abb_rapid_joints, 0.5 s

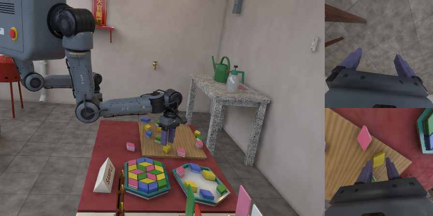R joints 5 -1 46 102 -17 -106 -112, 346 -508 821, -1 -1 -100, -99 13 1, 40. L joints 13 -3 -14 80 6 -94 9, 497 138 763, 0 0 -100, 0 100 0, 94. Torso joints 461. Base. Camera -658 -1090 1340, 81 51 -30, 56 -82 11
T_ROB_R: MoveAbsJ [4.5,-0.6,45.9,102.0,-16.6,-105.5,-112.4], vmax, fine, tool0;
T_ROB_R: g_MoveTo 39.8;
T_ROB_L: MoveAbsJ [12.8,-2.9,-14.2,80.3,5.5,-93.5,9.0], vmax, fine, tool0;
T_ROB_L: g_MoveTo 94.0;
Set_torso [461.0];
Set_base [0.0,0.0,0.0];

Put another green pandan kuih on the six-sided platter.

T_ROB_R: MoveAbsJ [5.9,-1.5,35.3,100.5,-18.7,-105.4,-108.8], vmax, fine, tool0;
